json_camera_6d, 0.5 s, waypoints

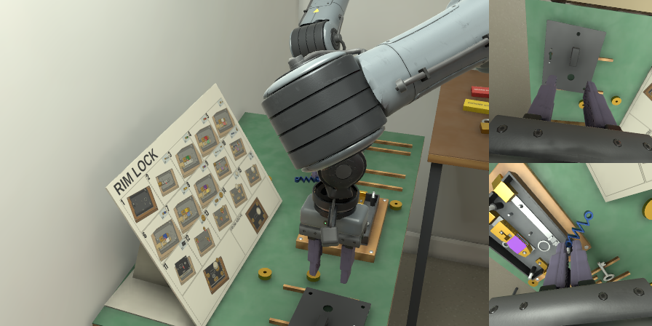R 162 19 1378, 1 85 52, -69 -37 62, 9. L 138 170 1054, 1 85 52, -93 -19 33, 40. Base. Camera 826, -2 -86 -52
{"right": {"position": [0.162, 0.019, 1.378], "rotation": [-0.721, 0.370, -0.587, -0.693, -0.368, 0.620], "gripper": 0.009}, "left": {"position": [0.138, 0.170, 1.054], "rotation": [-0.378, 0.487, -0.787, -0.926, -0.186, 0.329], "gripper": 0.040}, "base": [0.000, 0.000, 0.000]}

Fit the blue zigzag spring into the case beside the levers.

{"right": {"position": [0.189, 0.043, 1.341], "rotation": [0.224, 0.503, -0.835, -0.975, 0.130, -0.183], "gripper": 0.000}, "left": {"position": [0.138, 0.170, 1.054], "rotation": [-0.378, 0.487, -0.787, -0.926, -0.187, 0.329], "gripper": 0.040}, "base": [0.000, 0.000, 0.000]}
